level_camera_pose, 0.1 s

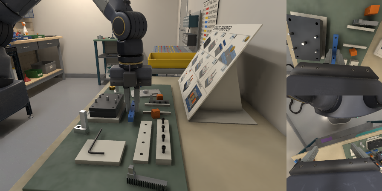R -372 -54 213, 0 100 0, 31 0 95, 110. L -34 224 491, 0 100 0, 100 0 -4, 13. Base. Camera 266, 0 36 93, 100 1 0
R407486303500600500531500595110 L491556373500600500600500496013 B500500500

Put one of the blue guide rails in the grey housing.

L488547375500600500600500494000
